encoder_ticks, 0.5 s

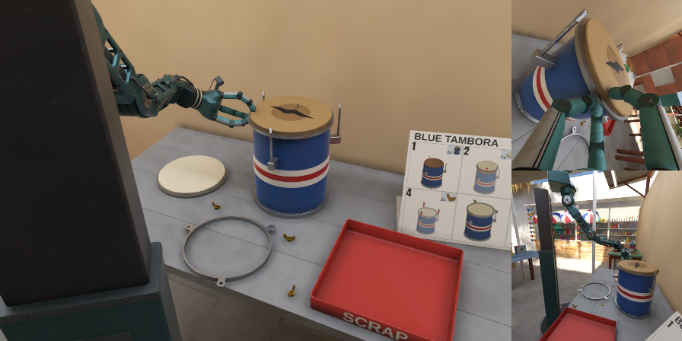R joints 18 30 48 -55 -48 155, 504 -354 283, -29 -90 -34, -88 10 47, 11, tips 0 -6 151, 25 15 152, -5 3 152. Torso joints 827. Base. Camera -603 -206 831, 82 -12 -55, -17 -98 -4
2254,2390,2591,1425,1498,3808,11,0,-6,151,25,15,152,-5,3,152,827,0,0,2048

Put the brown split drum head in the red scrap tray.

2278,2358,2777,1604,1413,3636,20,0,18,134,-9,-5,131,26,-15,124,827,0,0,2048
